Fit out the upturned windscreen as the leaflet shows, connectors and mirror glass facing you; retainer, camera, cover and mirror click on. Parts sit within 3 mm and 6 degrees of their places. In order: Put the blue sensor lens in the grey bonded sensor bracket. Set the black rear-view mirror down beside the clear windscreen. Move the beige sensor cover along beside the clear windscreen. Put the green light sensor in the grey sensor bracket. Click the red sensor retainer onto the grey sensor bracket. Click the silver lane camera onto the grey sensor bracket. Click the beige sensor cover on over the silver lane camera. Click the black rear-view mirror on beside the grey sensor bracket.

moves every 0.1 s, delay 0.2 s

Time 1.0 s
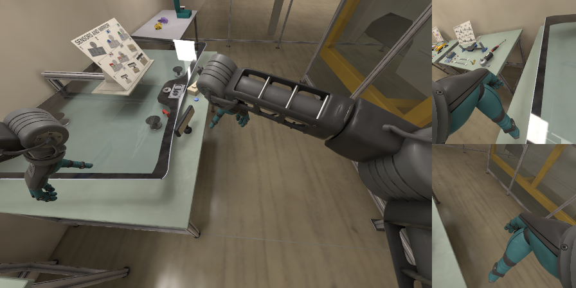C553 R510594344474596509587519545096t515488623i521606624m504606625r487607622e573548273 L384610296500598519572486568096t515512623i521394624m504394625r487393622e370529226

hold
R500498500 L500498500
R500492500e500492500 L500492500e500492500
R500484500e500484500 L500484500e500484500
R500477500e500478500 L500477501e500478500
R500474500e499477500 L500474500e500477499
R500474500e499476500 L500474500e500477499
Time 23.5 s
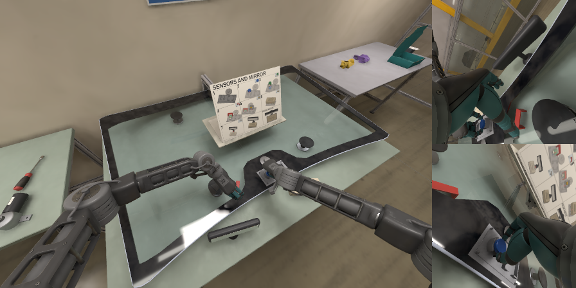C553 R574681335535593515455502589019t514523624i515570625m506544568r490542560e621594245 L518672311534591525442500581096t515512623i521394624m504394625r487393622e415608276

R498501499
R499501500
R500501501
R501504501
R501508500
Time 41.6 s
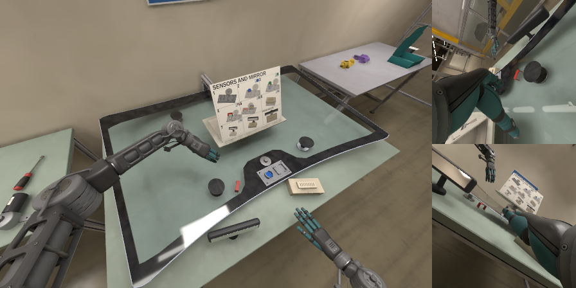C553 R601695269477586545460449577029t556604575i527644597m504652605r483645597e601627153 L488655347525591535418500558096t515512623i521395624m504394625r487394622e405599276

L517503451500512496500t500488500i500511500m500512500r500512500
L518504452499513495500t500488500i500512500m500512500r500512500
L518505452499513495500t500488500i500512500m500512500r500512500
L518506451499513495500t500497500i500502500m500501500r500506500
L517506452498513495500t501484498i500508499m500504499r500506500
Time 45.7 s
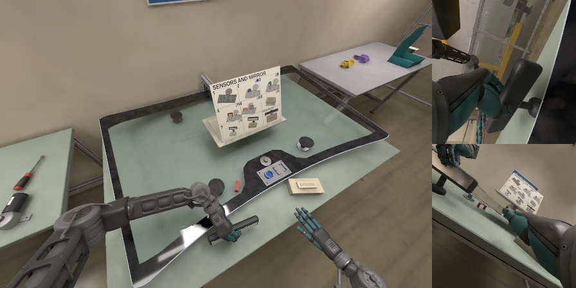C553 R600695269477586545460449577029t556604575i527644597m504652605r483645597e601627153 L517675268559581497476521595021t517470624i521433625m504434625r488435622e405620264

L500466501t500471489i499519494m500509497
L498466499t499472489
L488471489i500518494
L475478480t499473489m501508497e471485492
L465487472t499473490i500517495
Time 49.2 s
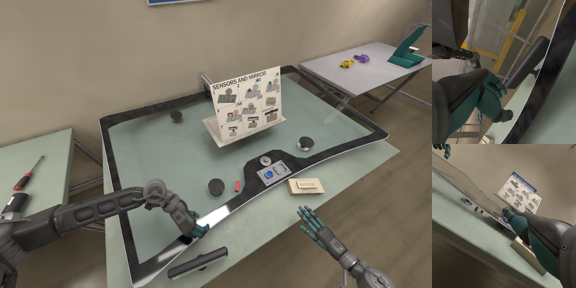C553 R600687269477586545460449577029t556604575i527644597m504652605r483645597e604623150 L484659277551585515452513587039t515480624i522426625m504426625r487425622e375601251

L503494552501490503500
L503495552501490504500
L503496552501490504500
L503496552502489504500
L503496552501489504500
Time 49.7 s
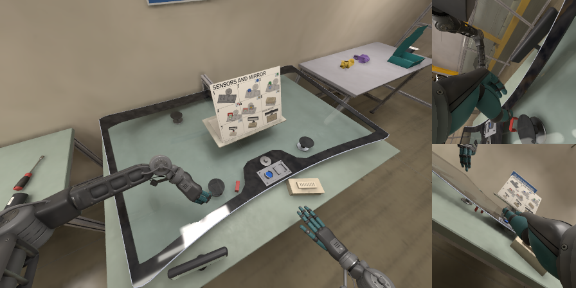C553 R600687269477586545460449577029t556604575i527644597m504652605r483645597e604623150 L486657306542588524437508577039t515480624i522426625m504426625r487425622e384601261

L504496552501490503500
L504497552501490503500
L503499552501490504500
L503499552501490504500
L503499549501490504500
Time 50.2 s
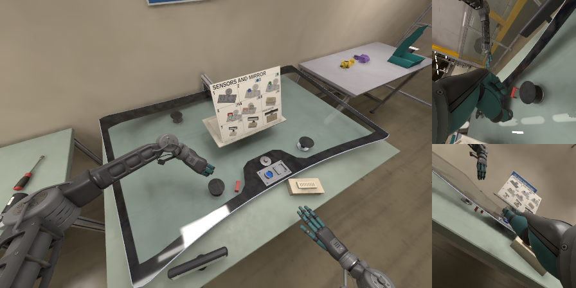C553 R600687269477586545460449577029t556604575i527644597m504652605r483645597e604623150 L487656334530590532423503564039t515480624i522426625m504426625r487425622e397600271

L502500531
hold
L499501500500499500500
hold
hold
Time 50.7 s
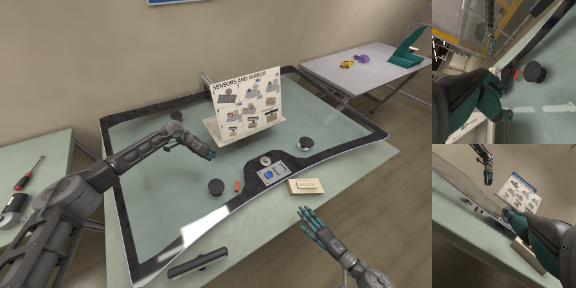C553 R600687269477586545460449577029t556604575i527644597m504652605r483645597e604623150 L488655347524591535418500557039t515480624i522426625m504426625r487425622e406598277

hold
R498498503501500500500
R494494509503501500500e501501503
R488488517505502500500e506499505
R482482524507503501500e511497508
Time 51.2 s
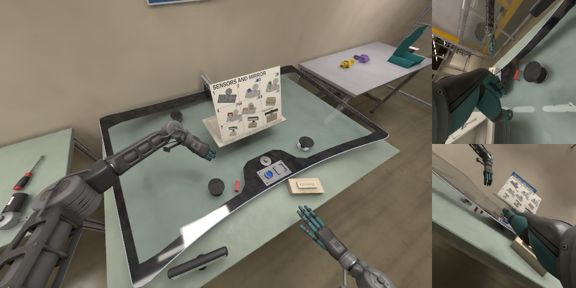C553 R599686270477585547461448576029t556604575i527644597m504652605r483645597e604623151 L488655347524591535418500557039t515480624i522426625m504426625r487425622e406598276

R476477529508504501500e514497511
R471476530508505501500e516496513
R468477527506506502500e517494515
R466480521502506502500e518493516
R464486513498506501500e518492516
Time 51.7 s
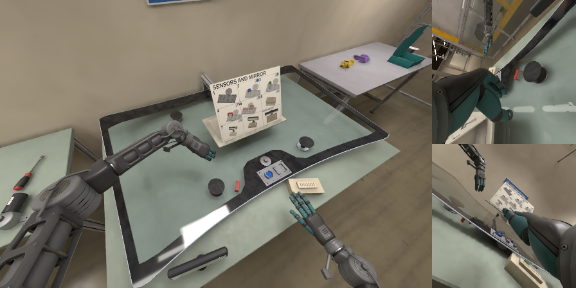C553 R586675285480578559468438572029t556604575i527644597m504652605r483645597e612621157 L488655347524591535418500557039t515480624i522426625m504426625r487425622e406598276

R464493504494506500500e518491516
R466501494490505499500e517489516
R468508485486504498500e516489515
R472510479484502497500e515489514
R476512474484500496500e513489513
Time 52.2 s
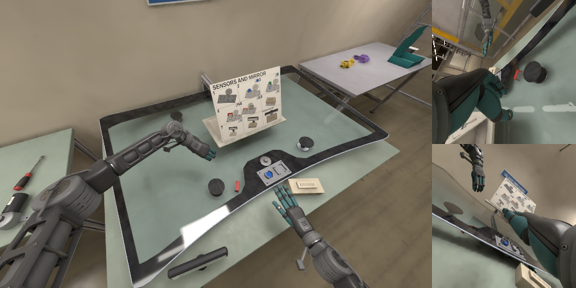C553 R568673285486586549475449582029t556604575i527644597m504652605r483645597e622616166 L488656347524591535418500557039t515480624i522426625m504426625r487425622e406599276

R482511474485499496500e511490511
R487509477488499497500
R492507483491499498500
R495503491495499499500
hold
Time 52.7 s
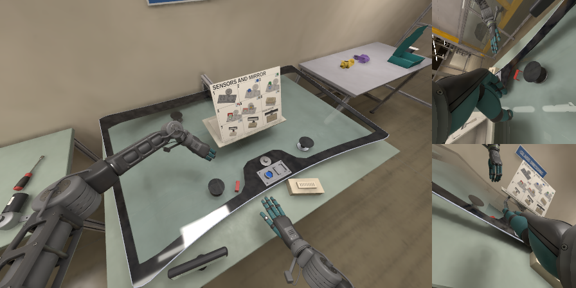C553 R560679272492596527473472592029t556604575i527644597m504652605r483645597e626612170 L488656347524591535418500557039t515480624i522426625m504426625r487425622e406598276

R500500500
hold
hold
R500516500
R500533500
R499541500
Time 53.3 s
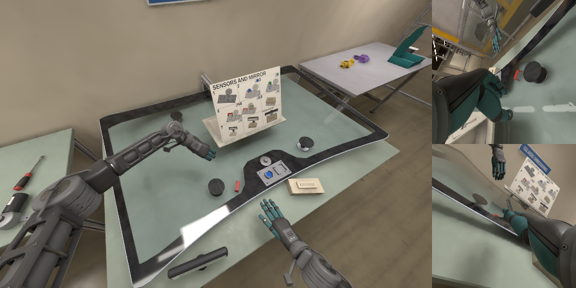C553 R559681271492596525472473592029t556604575i527644597m504652605r483645597e626613171 L488656347524591535418500557039t515480624i522426625m504426625r487425622e406598276

R499539500
R500533500
R500527500
R500515500
R500505500
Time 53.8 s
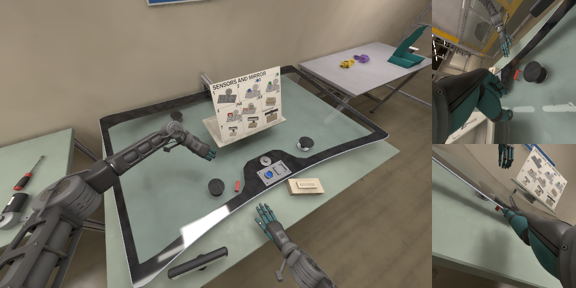C553 R559700271492596525472473592029t556604575i527644597m504652605r483645597e617623168 L488656347524591535418500557039t515480624i522426625m504426625r487425622e406598276

hold
hold
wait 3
R499513506502500500500
R497526511503500500500
R493529516504500501500
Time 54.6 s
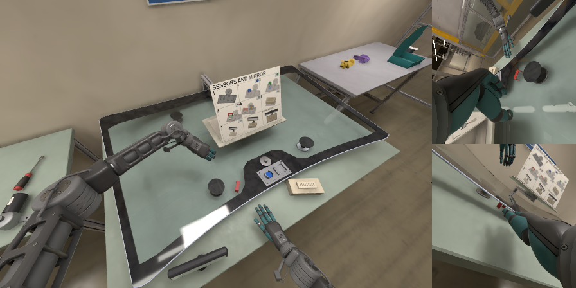C553 R559703272492596526472472592029t556604575i527644597m504652605r483645597e615626168 L488656347524591535418500557039t515480624i522426625m504426625r487425622e406598276

R493523520503500501500
R493514524
R493504527501500500500
R492500525
R493500522
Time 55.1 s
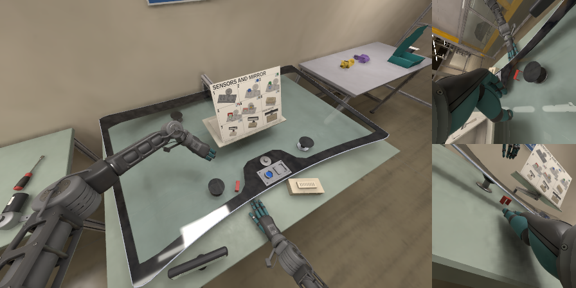C553 R556713283491595531472468591029t556604575i527644597m504652605r483645597e606636176 L488656347524591535418500557039t515480624i522426625m504426625r487425622e406598276

R493499522
R493499522
R493500522
R493501522501500501500
R493502521502500501500
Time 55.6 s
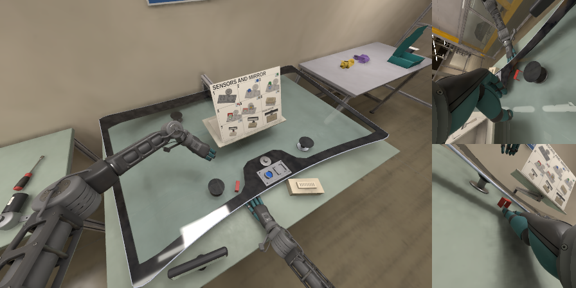C553 R552713295491595531472468591029t556604575i527644597m504652605r483645597e605639187 L488656347524591535418500557039t515480624i522426625m504426625r487425622e406598276

R493503521504500501500
R494504521506500502500
R494505520507500502500
R495504518505500501500
R495503515503500501500
